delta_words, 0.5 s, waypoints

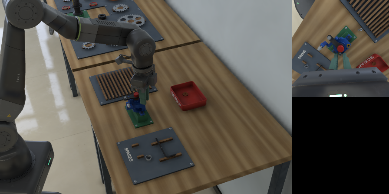R -44 857 1036, 0 100 0, 36 0 93, 15. Base. Camera 941, -3 63 77, 100 5 0

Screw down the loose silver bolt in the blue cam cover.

R down 1 away 5 ccw 39 close 15 B500500500
